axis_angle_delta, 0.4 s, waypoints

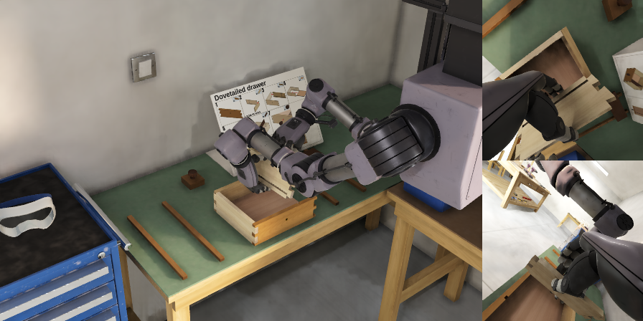R 544 -18 223, 2 32 -95, -13 94 32, 34, tips 15 22 124, 23 71 126, 5 71 125, -13 72 122, -33 73 110. L 616 5 167, -2 -95 -32, -2 -32 95, 74, tips 15 -3 125, 25 -91 126, 5 -92 125, -15 -92 121, -36 -86 110. Base. Camera -543 1155 1281, 62 -56 -55, -67 -74 1

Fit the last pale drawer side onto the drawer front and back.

right position: -0.2 1.2 -3.7; rotation: 0.00 0.71 -0.71 0.7; gripper: 2.7; thumb: 0.0 0.5 0.0; index: -0.1 -0.6 0.0; middle: 0.0 -0.5 0.0; ring: 0.1 -0.6 0.0; little: 0.1 -0.5 0.0
left position: 0.0 0.0 0.0; gripper: 5.9; thumb: 0.4 -4.4 -0.8; index: -0.2 2.5 -0.2; middle: 0.0 1.6 -0.2; ring: 0.0 0.6 0.0; little: 0.0 0.0 0.0
base: 0.0 0.0 0.0
